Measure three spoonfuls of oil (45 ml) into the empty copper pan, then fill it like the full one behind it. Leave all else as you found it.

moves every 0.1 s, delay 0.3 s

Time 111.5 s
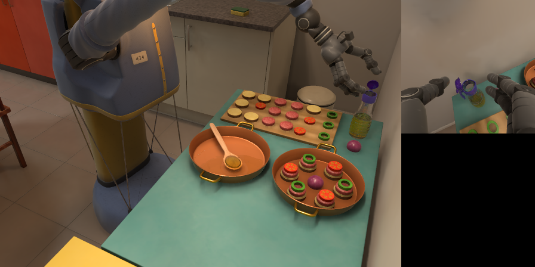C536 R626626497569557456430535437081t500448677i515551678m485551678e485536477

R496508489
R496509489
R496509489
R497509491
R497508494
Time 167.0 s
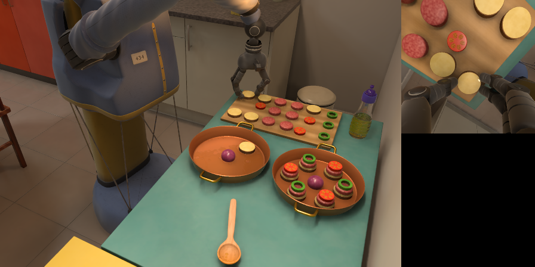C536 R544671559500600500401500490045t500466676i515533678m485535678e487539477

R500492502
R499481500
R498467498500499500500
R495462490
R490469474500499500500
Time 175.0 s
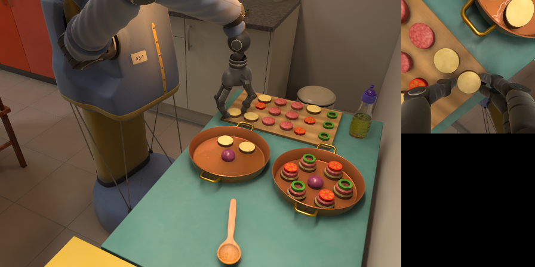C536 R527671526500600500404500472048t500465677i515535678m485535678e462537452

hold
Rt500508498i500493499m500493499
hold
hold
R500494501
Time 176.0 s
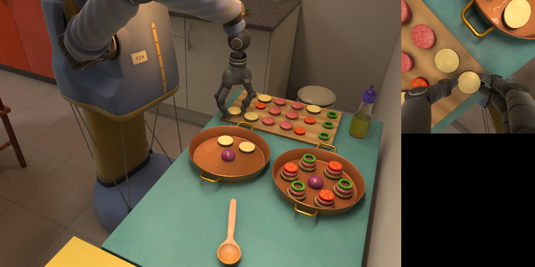C536 R527669526500600500404500472045t500467676i515533678m485534678e461536452

R482483467500483500500e461493483
R481493463500482500500e463499481
R480497463500482501500
R480497464499483501500
R480498464499483500500
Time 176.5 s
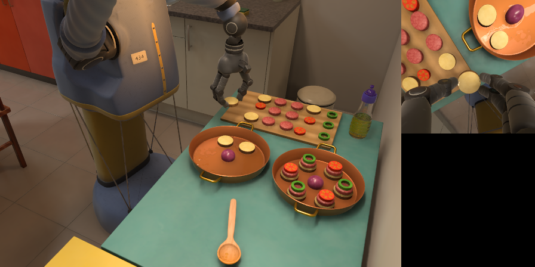C536 R522654516501600500413501451045t500467676i515533678m485534678e444528448

R480499464499483500500e465504485
R481500464499483501500e466504486
R481501465499483501500e468506487
R481502465499483500500e468507487
R482504467499483500500e471508488
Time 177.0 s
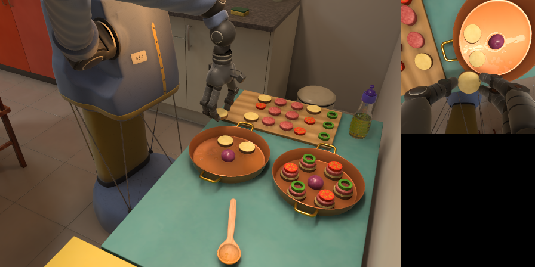C536 R511654495501600500434501425045t500467676i515533678m485534678e424529438

R486512475499486500500
R491521483499489500500
R496528492499493501500
R500529499499496500500
R501525502499498500500e510512493
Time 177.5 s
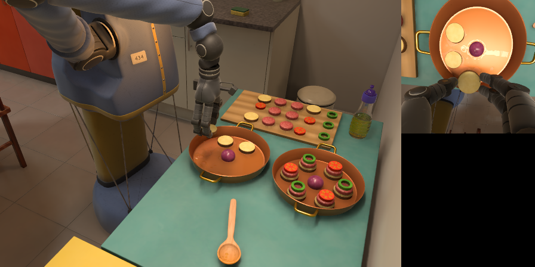C536 R501657476501600500460501408045t500467676i515533678m485534678e408534431

R499518502500499500500e507509495
R499510502
R500504501
R500502501
hold
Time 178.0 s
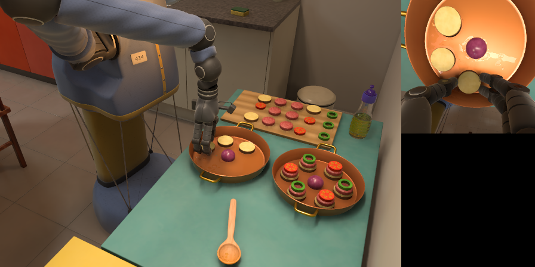C536 R500671474500600500468500405045t500467676i515533678m485534678e412541427

hold
R500499501
hold
hold
Rt500504499i500497499m500497499
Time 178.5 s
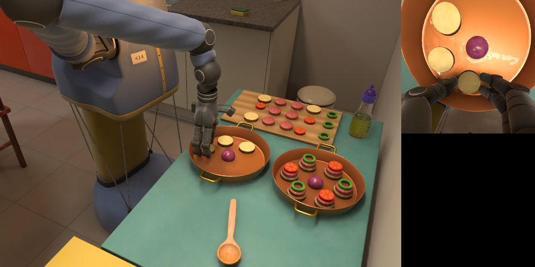C536 R500673474500600500468500405045t500467676i515533678m485534678e413542427

Rt500501500i500499500m500499500
Rt500499500i500501500m500501500
Rt500498500i500503500m500503500
Rt500497500i500504500m500504500
Rt500497500
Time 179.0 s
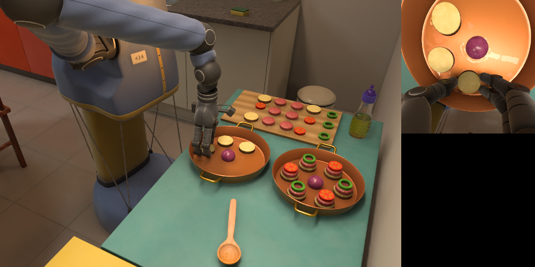C536 R500673474500600500468500405046t500466676i515534678m485534678e413542427

Ri500503500
hold
Ri500502500m500501500
hold
hold
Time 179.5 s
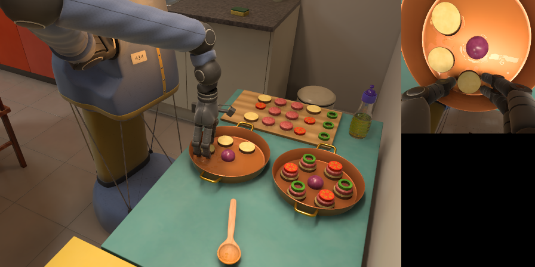C536 R500673474500600500468500405053t500462677i515537678m485538678e413542427

R500493502
R500484502i500499500
R500471502500502500500t500499500m500499500
R502462504499505500500e488483510
R512463514499510500500t500499500e502480515
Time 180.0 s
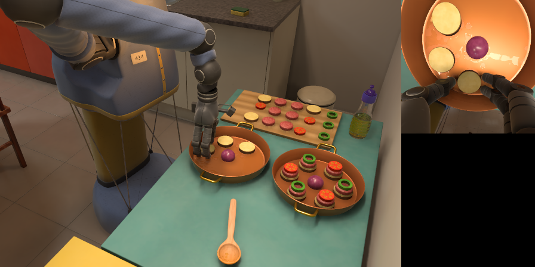C536 R500672474500600500468500405055t500462677i515539678m485539678e413541427

R524469526500514500500e520482517
R532481534500516501500e536488516
R535492539500517500500e544493516
R536497540500517500500e545497516
R535498540501516500500e545499517
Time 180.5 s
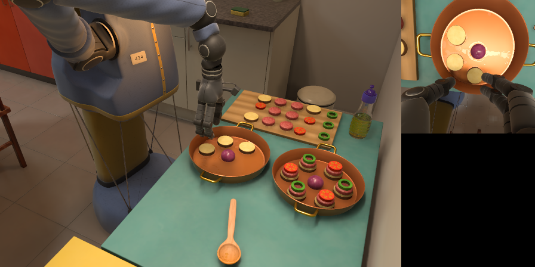C536 R505655480501600499455500411055t500461677i515538678m485538678e413532434

R536499540501517499500e544502517
R536500540500517499500e545504518
R536503539500517499500e545506519
R535505538500517499500e542508519
R527512530500515499500e536513513
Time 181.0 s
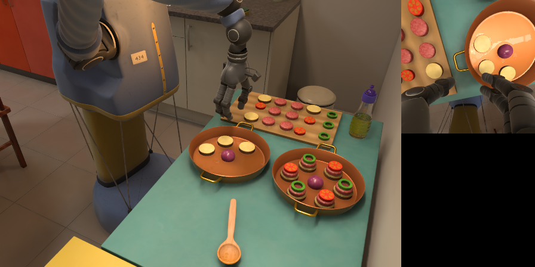C536 R527653503500600499426499432055t500461677i515538678m485538678e444529447

R517518520500512499500e527516505
R507518509501507499500e516514498
R502513503501503499500
R500506501
hold
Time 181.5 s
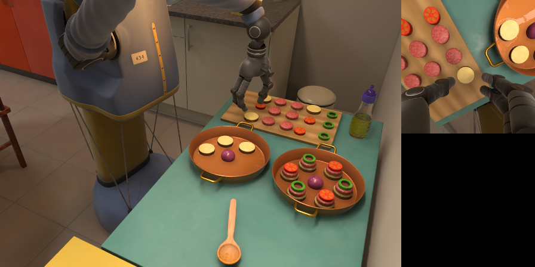C536 R541659518500600499411499454055t500461677i515538678m485538678e461533455

R500499502
hold
hold
hold
hold
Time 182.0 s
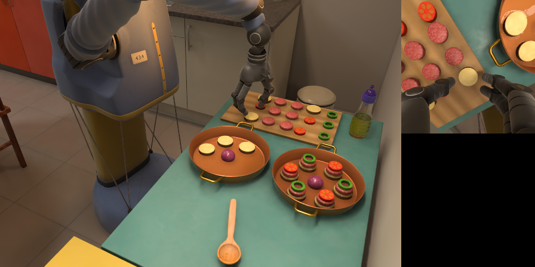C536 R542663518500600500410500456055t500461677i515538678m485538678e463536454

hold
R499499501
hold
hold
R500499501
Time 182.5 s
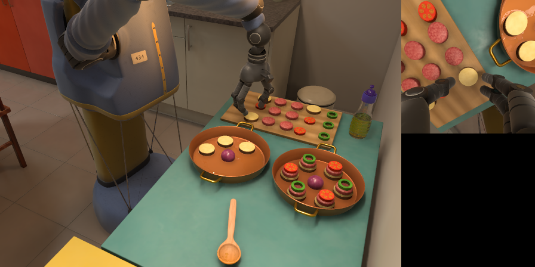C536 R542663518501600500410500456055t500461677i515538678m485538678e463536454

hold
R500500501t500497500i500502500m500503500
R500504501i500503500
R500508501
R500513501
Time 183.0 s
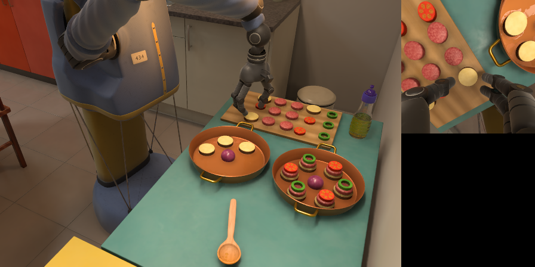C536 R542663518501600500410500456055t500461677i515538678m485538678e463536453

R499516501
R499514501
R500509501
hold
hold
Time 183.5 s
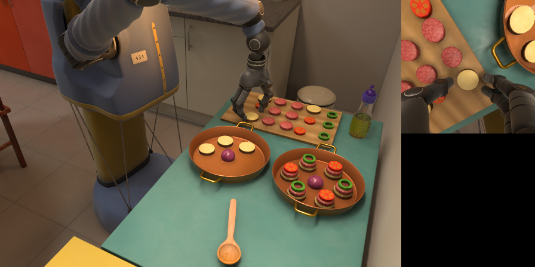C536 R542669518500600500410500456060t500458676i515541678m485540678e465539452

hold
Rt500504500i500496500m500496500
Rt500505500i500495500m500495500
Rt500505500
Rt500505500i500495500m500495500
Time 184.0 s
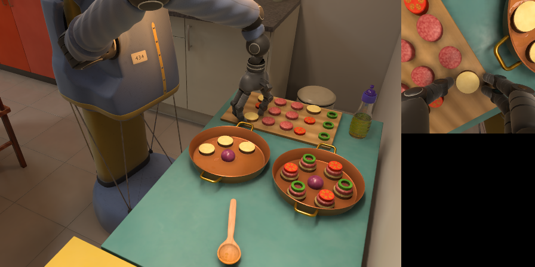C536 R542671518500600500410500456060t500458676i515541678m485540678e466541452

Rt500505500i500495500m500495500
Rt500505500i500495500
Rt500499500i500499500m500501500
Rt500503499i500498500m500498500
Rt500506498i500496499m500496499
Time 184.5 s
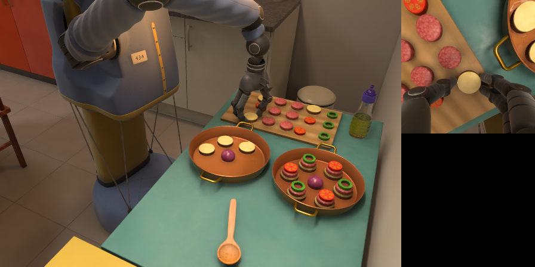C536 R542671518500600500410500456048t500465677i515535678m485536678e466541452

Rt500509498i500494499m500494499
hold
Ri500494499m500493499
Ri500493499
hold
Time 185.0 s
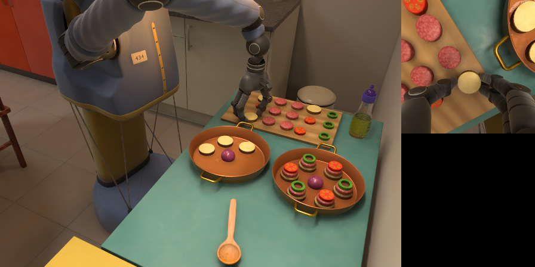C536 R542671518500600500410500456046t500466676i515534678m485535678e466541452

hold
R500494502
R500486501
R499473499500499500500e488485504
R499463495500497500500
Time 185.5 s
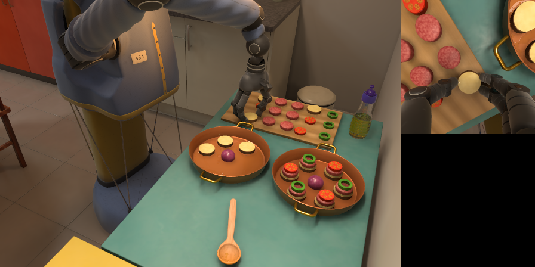C536 R542671518500600500410500456045t500467676i515534678m485534678e466541452

R497465481500495500500
R496474465500493500500
R495485454500493500500
R495492450499493501500e473498485
R494497450499493501500e476499487
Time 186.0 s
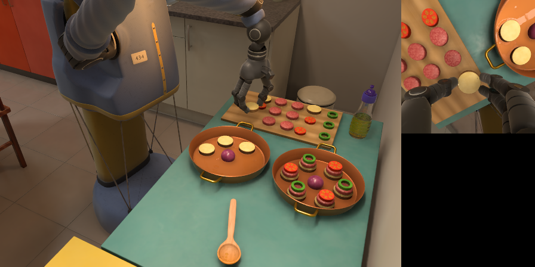C536 R541657514501600500412500452045t500467676i515533678m485534678e458533452

R495497451499493500500e476501486
R494498450499493500500e477503485
R494500449499493500500e480505487
R494502450499493500500e482505488
R494504452499493500500e485506489
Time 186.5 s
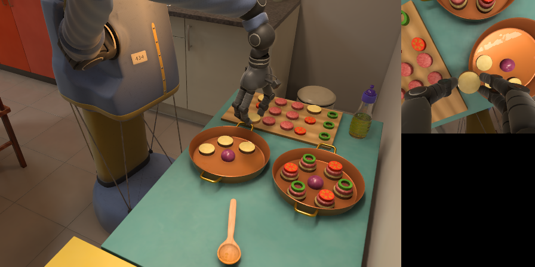C536 R538653487500600500420500441045t500467676i515533678m485534678e442532444

R496511461499493500500e491509489
R497520472499495500500e498513489
R499527487499497500500
R500530497e507525485
R500526501e506531482
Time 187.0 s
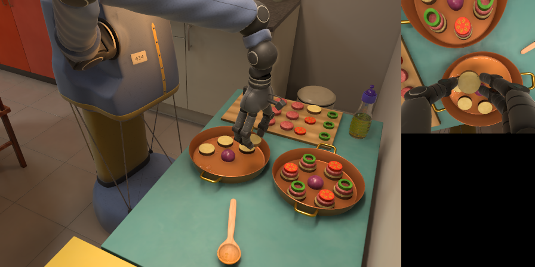C536 R535656460500600501428501430045t500467676i515533678m485534678e433535437

R499520501e504525486
R499512501
R500505502
R500502502
R500501502500499500500
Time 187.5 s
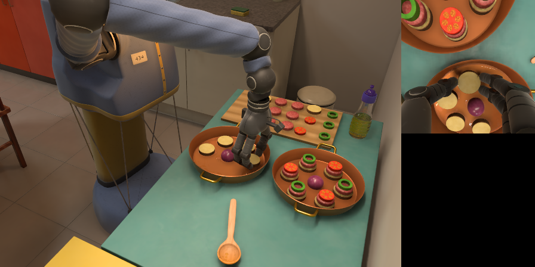C536 R535671456500600500430500428045t500467676i515533678m485534678e435546430

hold
hold
R500499501t500508498
Rt500506499i500496499m500496499
Rt500499500i500501500m500500499
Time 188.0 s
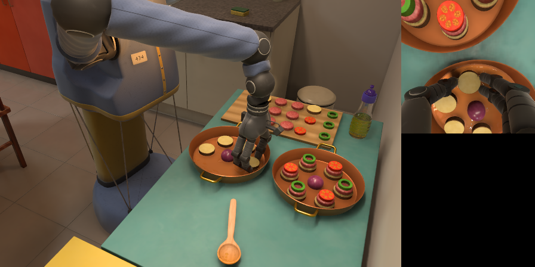C536 R535673456500600500431500428045t500467676i515533678m485534678e436547430

Rt500495500i500504500m500503500
Rt500494500i500505500m500504500
Rt500494500i500505500m500504501
Rt500498500m500502500
Ri500503500m500501500
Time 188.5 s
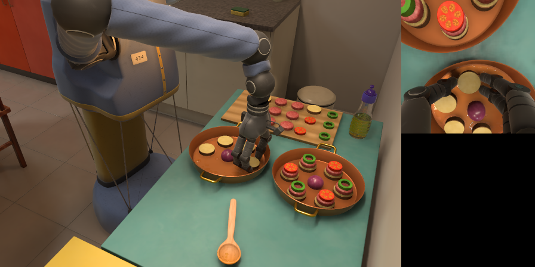C536 R535673456500600500431500428048t500465676i515535678m485535677e436547430

Ri500501500
Ri500499500
hold
hold
R500495501
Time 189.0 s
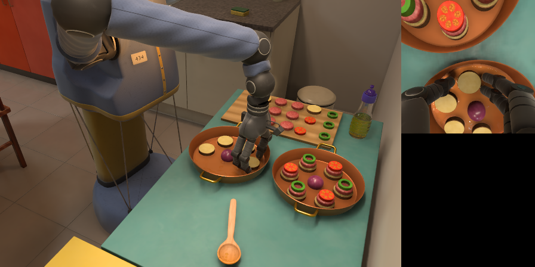C536 R535673456500600500431500428056t500460676i515539678m485538678e436547430

R500489501
R500478502
R500467502500501500500
R506463509500502500500
R516464520500503500500e512482516
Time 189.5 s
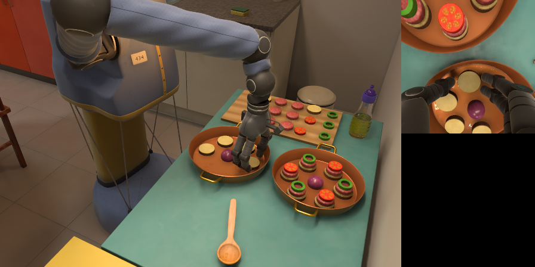C536 R535671456500600500431500428056t500460676i515538678m485538678e435547430

R525475530499504500500e525486520
R531487536499503500500e534494520
R533494538500503500500e538500519
R534495538501503500500e537501519
R533496540501503500500
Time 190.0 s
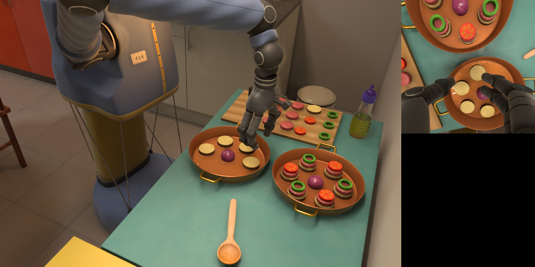C536 R541655463501600500428500431056t500460676i515538678m485538678e438538437

R533497540500503500500
R533497539500503499500
R533497539500503499500
R533499539500503499500
R533500539500504500500e536505529
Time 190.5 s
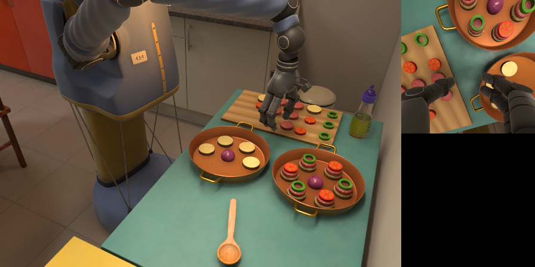C536 R560653484500600500424500435056t500460676i515538678m485538678e459537450

R533500539500504500500e535506531
R534501540500503499500e534508531
R533502540500503499500
R533503539500503499500
R533504539500503499500
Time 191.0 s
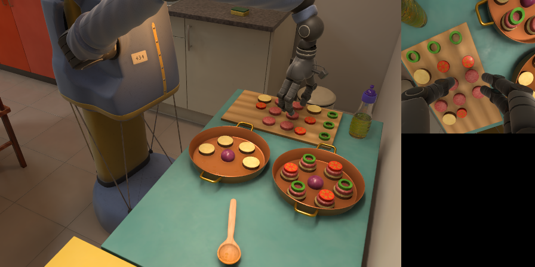C536 R578653505499600500420499440056t500460676i515538678m485538678e479539466

R533503538500504499500
R527508532500503499500
R518517523500503499500
R510519513
R504515505
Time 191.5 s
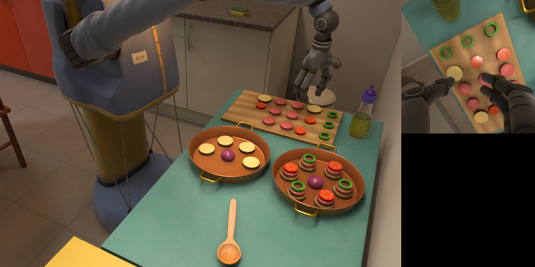C536 R597655526500600500416500446056t500460676i515538678m485538678e496545485

R499508501
R498502500
R499499500500500500500
hold
hold
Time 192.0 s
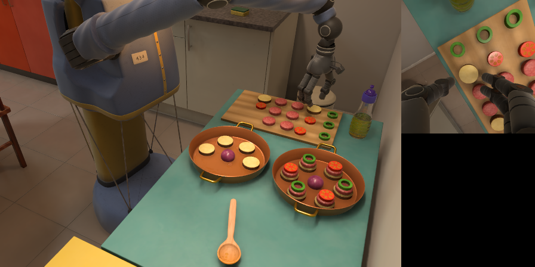C536 R602663532500600500415500448056t500460676i515538678m485538678e503551489

hold
R501503498t500497500i500503500m500503500
R502509496
R502514496
R501516497
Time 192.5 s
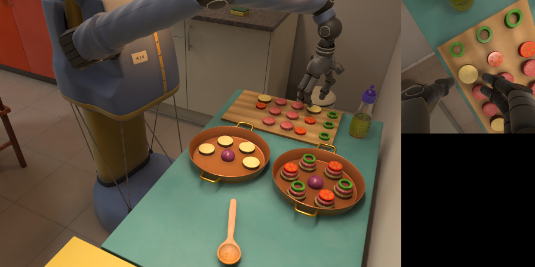C536 R602663532500600500415500448056t500460676i515538678m485538678e503551489

R500513499
R500508500
R499503501
hold
hold
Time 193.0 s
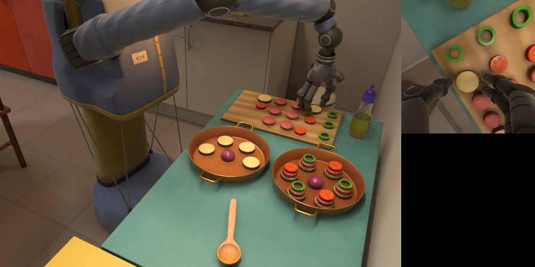C536 R603670530500600500415500448061t500458676i515541678m485541678e505555488

hold
R500500501
R500501501m500500501
R500499501
Ri500500501m500500501
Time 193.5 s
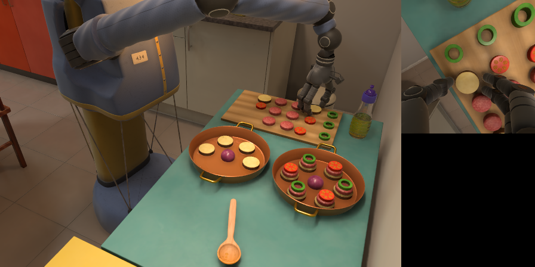C536 R603671530500600500415500448061t500458676i515541678m485541678e505556488

hold
hold
hold
hold
Ri500500499
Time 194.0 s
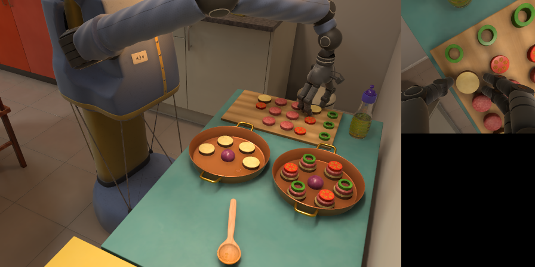C536 R603671530500600500415500448061t500458676i515541678m485541678e505556488

Rt500505500i500494499m500494499
Ri500495500m500494500
Rt500505500i500495500
Rt500505500i500496500m500495500
Rt500505500i500495500m500495500
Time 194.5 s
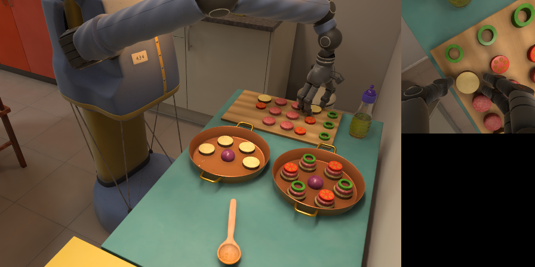C536 R603671530500600500415500448059t500459676i515540678m485540678e505556488

Rt500505500i500495500m500495500
Rt500501500i500499500m500499500
Rt500504499i500498499m500497499
Rt500507498i500496499m500494499
Rt500508498i500494499
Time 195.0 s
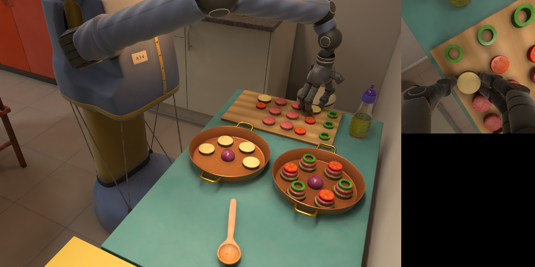C536 R603671530500600500415500448047t500465677i515534678m485535678e505556488

Rt500508498i500494499m500493499
Ri500494499
Ri500494499m500493499
hold
hold
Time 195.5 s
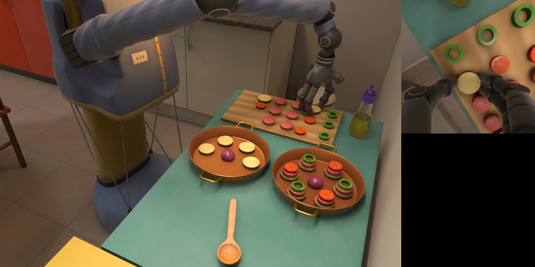C536 R603671530500600500415500448045t500466676i515533678m485535678e505556488

R499493501
R499485501500501500500
R498473500500503500500
R495464496500505500500
R484466485500507500500
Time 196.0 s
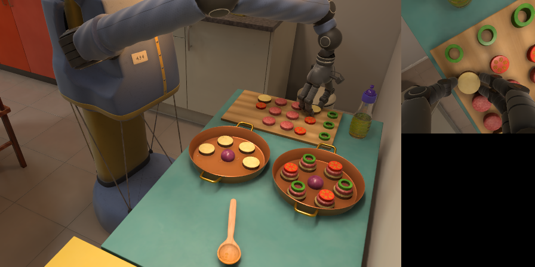C536 R603670530500600500415500448045t500466676i515533678m485534678e505555488

R473475474500509500500e473476479
R466486466500510500500e468477472
R463492465500509500500e468487465
R463496463500508500500
R464496463500508501500
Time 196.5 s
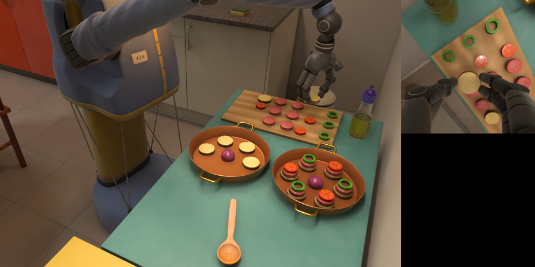C536 R597656524500600500409500458045t500466676i515532678m485534678e496545483

R463496464500508501500
R463496465500508501500
R463497465500508501500e466498470
R464498465500508501500
R464498464500509501500
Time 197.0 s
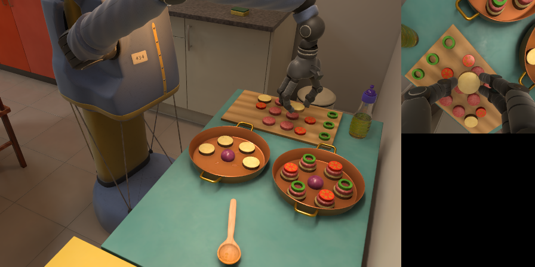C536 R577653503501600500404501473045t500466676i515532678m485534678e477540462

R464499464499509501500
R463500465499508501500
R463500465500508500500e462503476
R464500464500509500500
R463501464500509501500
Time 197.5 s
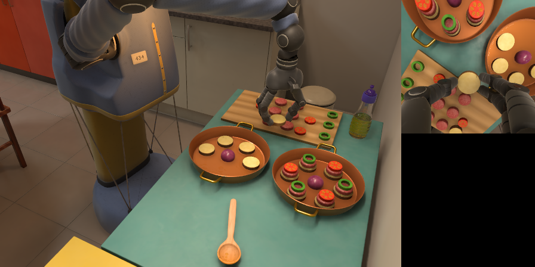C536 R556653483501600500401501489045t500466676i515532678m485534678e456540445

R464502465500509501500
R464502465499509501500e462506481
R464502464499509501500e462505484
R465503466500508501500e462508484
R471511473500507501500
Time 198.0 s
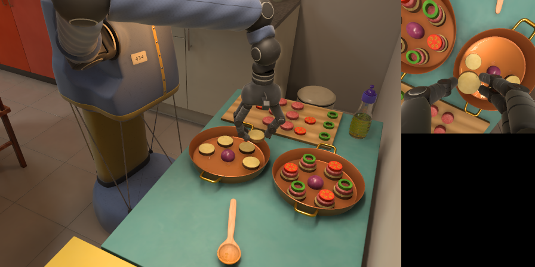C536 R536654463501600501400501506045t500466676i515532678m485534678e433543431

R480519481499506500500
R491527491499505500500
R497530498
R500526502499502501500
R500520502e506510496
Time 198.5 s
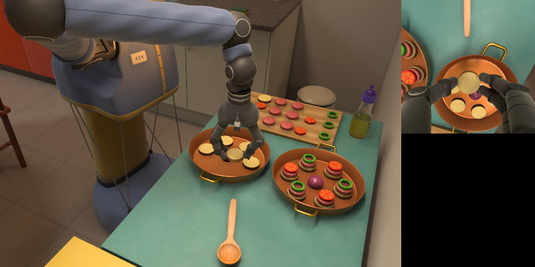C536 R520660446501600500402501520045t500466676i515532678m485534678e415548423

R500511502e501506497
R500505502e499505497
R500502501e500504498
R500501501500500500500e500503498
hold
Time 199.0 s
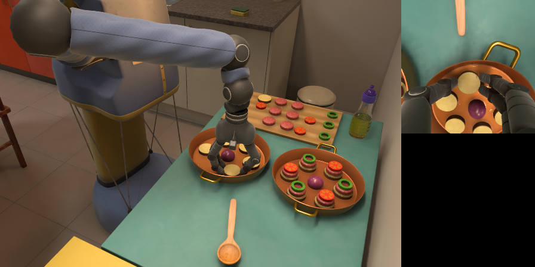C536 R519673445500600500403500524045t500466676i515532678m485534678e418555420

hold
hold
R500499501
hold
hold
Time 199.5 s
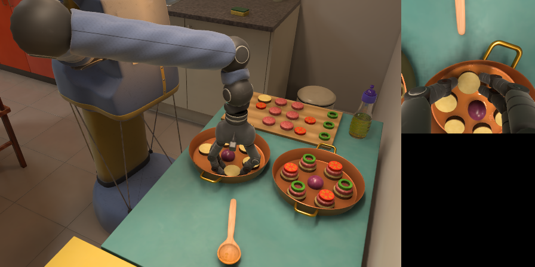C536 R519673445500600500403500524045t500466676i515532678m485534678e418555420

hold
hold
hold
hold
hold
